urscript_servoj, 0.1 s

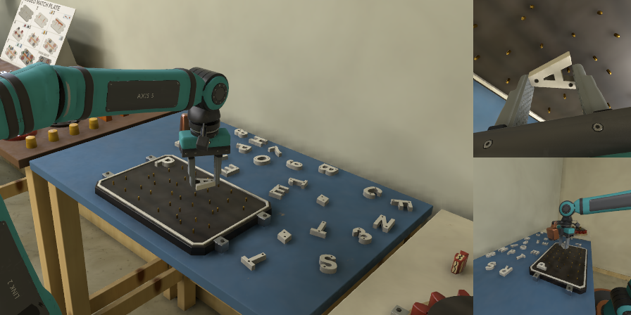R joints 21 -17 119 -1 78 -54, 451 -152 71, 0 -1 -100, -55 83 -1, 47. Camera -516 -557 652, 85 29 -44, 34 -94 4
servoj([0.3649, -0.2950, 2.0701, -0.0124, 1.3626, -0.9484])
rq_move(147)

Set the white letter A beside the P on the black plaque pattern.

servoj([0.2114, -0.2455, 2.0326, 0.0001, 1.3473, -1.0767])
rq_move(170)
